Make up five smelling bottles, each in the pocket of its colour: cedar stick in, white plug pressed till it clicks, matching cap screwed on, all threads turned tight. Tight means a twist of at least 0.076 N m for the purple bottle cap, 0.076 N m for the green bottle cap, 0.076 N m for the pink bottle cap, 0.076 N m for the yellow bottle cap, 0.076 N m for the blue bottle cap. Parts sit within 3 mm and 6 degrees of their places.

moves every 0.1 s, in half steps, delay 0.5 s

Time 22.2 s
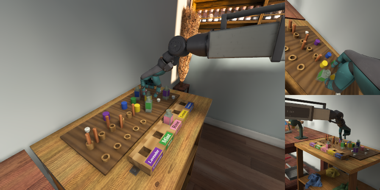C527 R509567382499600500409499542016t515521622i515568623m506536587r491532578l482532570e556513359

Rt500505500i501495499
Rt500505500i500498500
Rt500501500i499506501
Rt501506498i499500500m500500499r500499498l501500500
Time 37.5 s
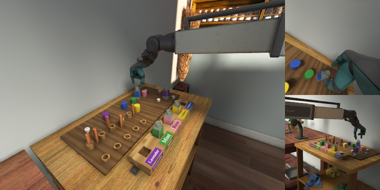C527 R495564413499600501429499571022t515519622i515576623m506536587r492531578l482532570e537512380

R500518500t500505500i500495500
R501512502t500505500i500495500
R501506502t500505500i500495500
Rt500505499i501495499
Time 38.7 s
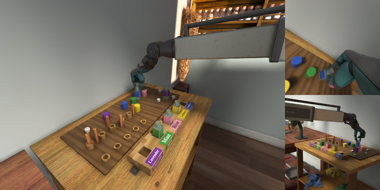C527 R495570413499600500429499571004t515531622i516564622m506536587r492531578l482532570e537517381

Rm500498496r500499496l501499496
Rm500499496r500499496l501499496
R500498500i502489497m500499496r500499496
R504488499500502500500m500499496r500499496l501500498
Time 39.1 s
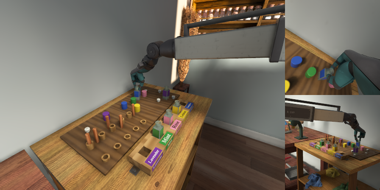C527 R495570413499600500429499571001t516533621i516563622m506534583r492530574l483531566e537517381

R512478496500504500500i502488497m500499496r500499496l500501498
R538472485500510500500m500499496r500499496
R566474472500516500500
R586478465500518500500m500500497r500500497l500501499
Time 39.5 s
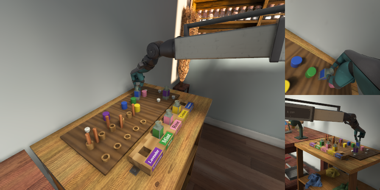C527 R495570413499600500429499571000t516533622i516563622m507532578r492529570l484529561e537517381

R594482462499520498500
R595486461499522498500
R595488461499520498500m500501498r499501498l501500499
R597488460499520498500
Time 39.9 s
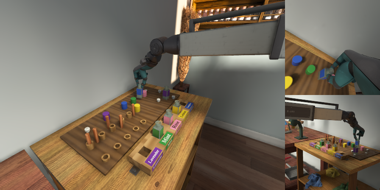C527 R503565409498600500435499576000t516533622i516563622m507531573r492528567l483530559e544513375

R597490460499522498500
R595494461500522497500
R592498463500520497500
R572510470499516498500
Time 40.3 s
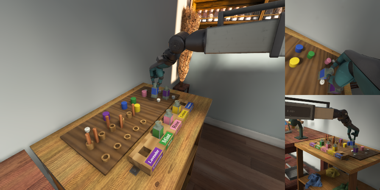C527 R521562402498600500445499584000t516533622i516563622m507532572r492528565l483531557e557510366

R548520480499512498500
R523518491
R506506498499502498500
hold
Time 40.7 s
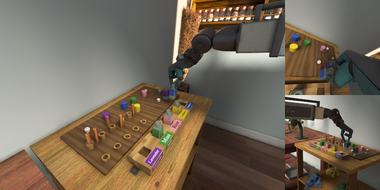C527 R544560392499600501461499592000t516533622i516563622m507533570r492529565l483531556e578508352

hold
R500502503500494497500
R500504503500488497500
R500506500499486496500
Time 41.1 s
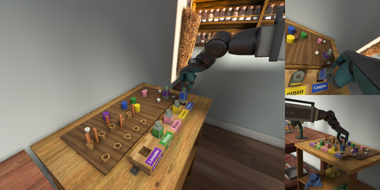C527 R551563389499600500466499594000t516533622i516563622m507533570r492529565l483531556e583510348

R500506500499488496500
R498510501
R498516501500498500500
R500524503
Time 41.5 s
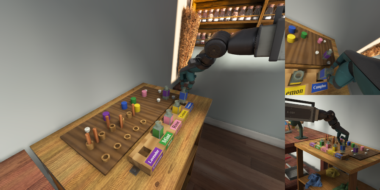C527 R551563389500600500463500593000t516533622i516563622m507533570r492529565l483531556e583510348

R501528502
R498522501
R498514501
R500508500
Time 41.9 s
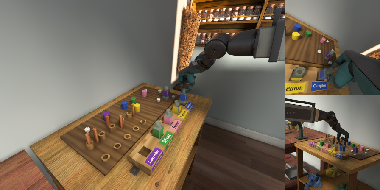C527 R551566389502600500457501590000t516533622i516563622m507533570r492529565l483531556e583511349

R501504502
hold
hold
hold
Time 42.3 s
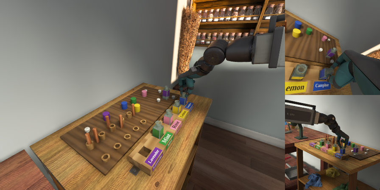C527 R551570389502600500457501590000t516533622i516563622m507533570r492529565l483531556e583515349

R498502501500498500500t500506498i500494499r500500499
Rt500501500i500501500r500500499l500500499
Rt500499500r499500500l499500500
Rr499500500l500500501
Rt500499500i501500500r500500501l501500501
Rt500499500i500501500l501500500
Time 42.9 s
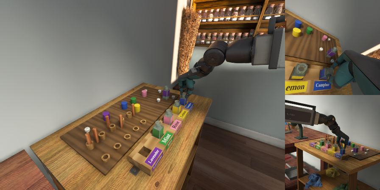C527 R551571389502600500456501590000t516533622i516563622m507533570r492529565l483531556e584516349

R498500501t500494500i500505500m500500501l501500501
R498484504500498500500t500488500i499512500m500502505r500500504l500500502
R495462506500496500500i499513500m500502510r500499506l500500508
R484456522500486500500i499508500m500500510r499502509l500500506
R470466544498476501500i500501500m500502509r500501505l499502510
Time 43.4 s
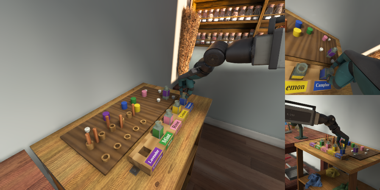C527 R551571389502600501456500590003t516531622i516565623m507533570r492529565l483531556e584516349

R461480558500470503500i500498500r500501503
R456486562500468503500m500502504r500501503l500502506
R453492561500468503500m499501503l500501504
R456498562500468503500l500500502
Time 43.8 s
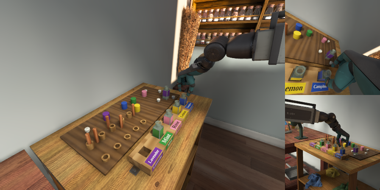C527 R550566390502600501453500588020t515521622i515577623m507534577r492528570l483530561e584513350

R463510551501472504500m500501502r500501501
R474522536500478503500
R487520519500488503500l501500501
R495510506501496502500
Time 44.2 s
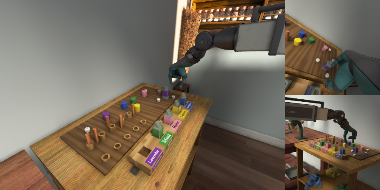C527 R542561402501600500435500576022t515519622i515576623m507536584r492530576l482532569e580508363

hold
R500500500500500500500
hold
R501506502t500504500i500497500
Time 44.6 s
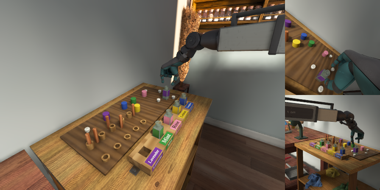C527 R534564412499600500421499562022t515519622i515576623m507536586r492531578l482532570e575511379

R500516500i500496500
R500522500t499504500
R500524500t499504500i499497500
R498520501
R498514501t500504500i500497500
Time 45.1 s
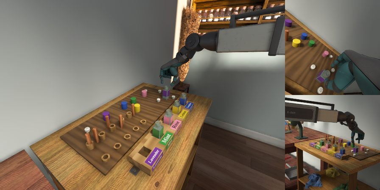C527 R534564412499600501421499562022t515519622i515576623m507537586r492531578l482532571e575512379

Rt500504500i500496500
R501502502t500504500
Rt500504500i500496500
Rt500504500i501495499
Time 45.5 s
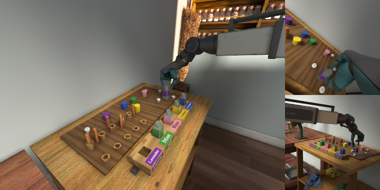C527 R535568412499600500421499562016t515523622i515572623m507537586r492531578l482532571e575515379

Rt500504500i501495499
Rt500504500
Rt501502499i500502500
Rt501506498i500497500m500499497r500499497l501500498
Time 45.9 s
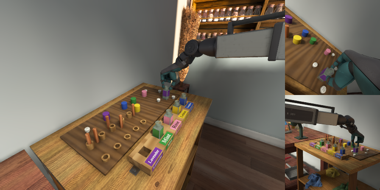C527 R535570412499600500421499562009t515528622i515568623m507537586r492531578l482532571e575517379

Rt501506497i501495499m500498496r500499496l501499496
Rt500505498i501493499m500498496r500499496l502499496
Rt500506499i501492499m500498496r500499496l502499496
Rt500506499m500498496r500499496l502500496
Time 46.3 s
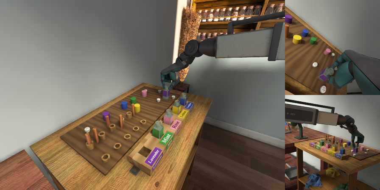C527 R535570412499600500421499562004t515531622i516564622m507537587r492531578l482532571e575517379

Rm500499496r500499496l501499496
R497490500t501510497i501491498m500499496r500499496l501499496
R498476497t501511497m500499496r500499496l500500497
R491462477m500499496r500499496l500500497
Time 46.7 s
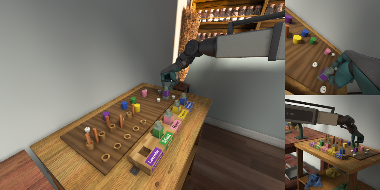C527 R535570412499600500421499562002t515533621i516564622m507535583r492530575l483531567e575517379

R481454450500498500500i501491498m500499496r500499496
R472456427500496500500t501511497i502489498m500499496r500499496l500501498
R468464412t501512496i502487497m500500496
R465472407497498500500t501514495i502486496r499500497l501501499
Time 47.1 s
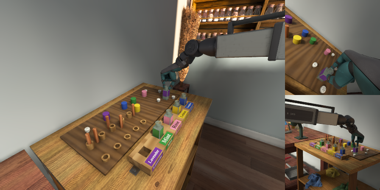C527 R534569412499600500421499562000t515533622i516563622m507533578r492529570l484530561e575514379

R465478404497496500500m500501497
R465480404
R464480405500498500500t502514495m500500499r500501498
R463480404500498500500i502487497
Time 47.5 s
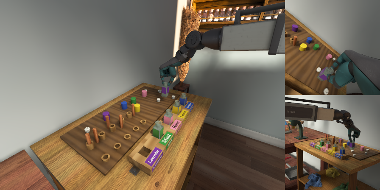C527 R530560400499600501420499560000t515534622i516564622m507532573r492528566l483530558e572507365

R465480404498496501500
R465482404
R464482405
R464480405499496498500
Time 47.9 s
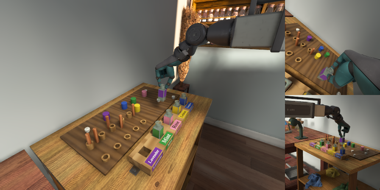C527 R523554378499600500419499559000t515534622i516563622m507533570r492528565l483531557e567503348

R465482404
R464490403498496501500
R464502405
R469528416
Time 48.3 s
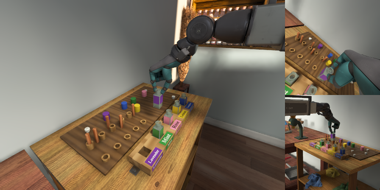C527 R515550357499600500418499558000t515534622i516563622m507533570r492529564l483531557e562499330

R474554430500498500500
R482566454498496501500
R492564479
R498544497
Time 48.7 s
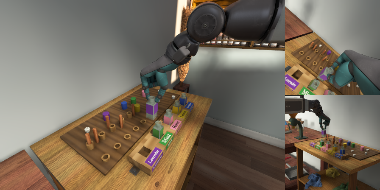C527 R507547335499600501417499555000t515534622i516563622m507533570r492529564l483531557e556498313

R500518503
R501502502499500498500
R501498502
hold
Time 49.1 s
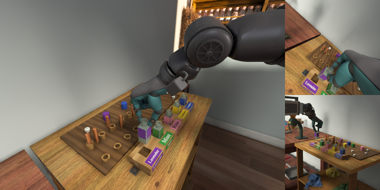C527 R502559321499600500416499554000t515534622i516563622m507533570r492529564l483531557e553508305

hold
hold
hold
R501498504
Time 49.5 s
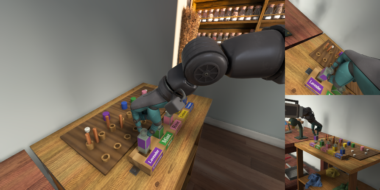C527 R502563321499600500416499554000t515534622i516563622m507533570r492529564l483531557e552510305

hold
hold
R500504503497506502500
R501510504495512504500
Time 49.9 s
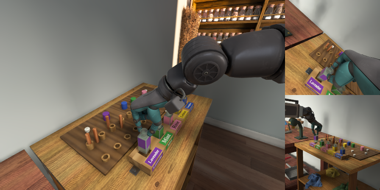C527 R502563321499600500416499554000t515534622i516563622m507533570r492529564l483531557e552510305

R502514503495510504500
R501516502
R500522503
R500526503
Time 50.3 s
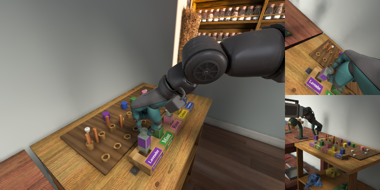C527 R502563321498600499417499555000t515534622i516563622m507533570r492529564l483531557e552510305

R500522503
R500514503
R500508503
hold
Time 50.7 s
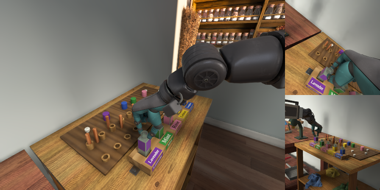C527 R502567321497600497419499559000t515534622i516563622m507533570r492529564l483531557e553513305

hold
hold
R501502502500498500500t501507498i501493499r500500499
Rt500501500i500501500r500500499l500500499
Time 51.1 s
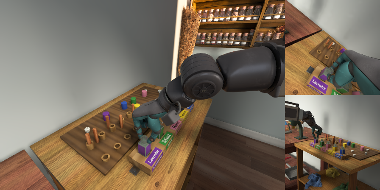C527 R502571321497600497419499559000t515534622i516563622m507533570r492529564l483531557e553516305

R500500503t500499500r499500500l499500500
Rt500499500r499500500l500500501
Rt500499500i500501500r500500501l501500501
Rt500499500r501500500l501500500
Rt500498500i500503500
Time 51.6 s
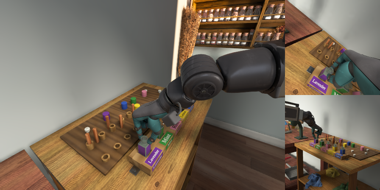C527 R503571321497600497419499558000t515533622i515565623m507533570r492529564l483531556e553516305

R497482502500496500500i500501500r500500499
R491456504500492500500t500495500i500505500m500500503r499500502l500500502
R469450508502484499500t501493500i500505500m500502506r499501506l500499505
R436462514502472499500t500494500m500502508l499500507
R414480520500466500500i499501500m499502511l499501510
R408494522500464500500r500501503
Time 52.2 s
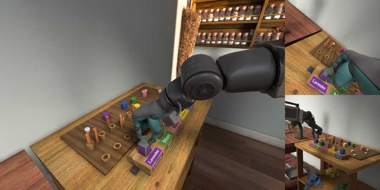C527 R502570321497600497418499558004t515531622i516567623m507533570r493528565l483531557e553516305

R408502522503462500500m500501504r500501503l500501506
R408506522501462502500m500501503r499501503
R408510522501464502500m500501503r499501503l501501502
R408514520501464502500m500501503r499501503l501501502
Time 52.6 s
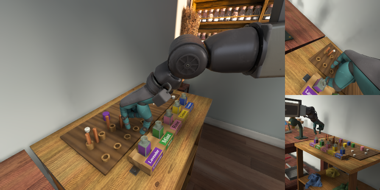C527 R493561323498600498410499544013t515524622i516571623m507534577r492529570l482531562e547509309

R421524517501466502500m500501503
R442532515501474502500
R467526512500484503500r500500501
R489512505
